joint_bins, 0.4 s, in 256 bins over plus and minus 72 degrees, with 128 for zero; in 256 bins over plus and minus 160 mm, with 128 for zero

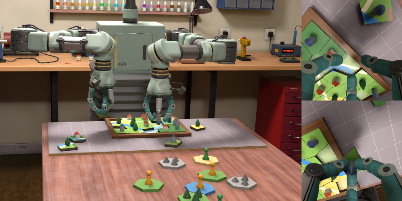R joints 98 41 -93 123 -118 108 11, 407 -162 839, 0 0 -100, -80 -60 0, 10, tips 0 -13 146, 11 7 146, -12 7 146. L joints 92 16 -89 93 -124 112 27, 496 27 827, -1 0 -100, 97 -23 -1, 35, tips 0 26 146, 22 -13 146, -22 -13 146. Torso joints 217. Base. Camera 2166 -372 1299, -95 21 -23, 21 98 3

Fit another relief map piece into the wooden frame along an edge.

123 116 129 121 124 127 142 0 128 128 128 128 128 128 128 128 128 131 124 121 98 135 122 83 63 128 128 128 128 128 128 128 128 128 128 128 128 128
